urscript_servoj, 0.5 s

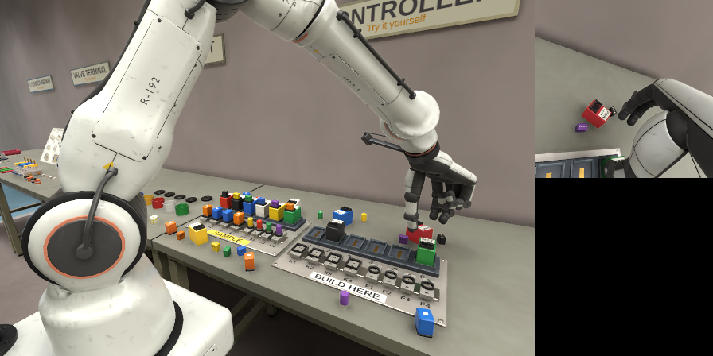R joints 35 25 100 -1 21 -11, 630 -369 855, 0 -1 -100, 84 -54 0, 77, tips 21 17 176, 34 115 178, 9 116 177, -14 57 93, -30 56 84. Torso joints 421. Base. Camera -85 -353 1150, 82 51 -28, 52 -85 -4
servoj([0.6127, 0.4319, 1.7432, -0.0198, 0.3665, -0.2001])
rq_move(111)
set_thumb([0.021, 0.017, 0.176])
set_index([0.034, 0.115, 0.178])
set_middle([0.009, 0.116, 0.177])
set_ring([-0.014, 0.057, 0.093])
set_little([-0.030, 0.056, 0.084])
set_torso([0.421])
set_base([0.000, 0.000, 0.0000])

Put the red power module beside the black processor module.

servoj([0.6661, 0.5133, 1.6193, 0.4618, 0.5565, -1.0571])
set_index([0.034, 0.116, 0.178])
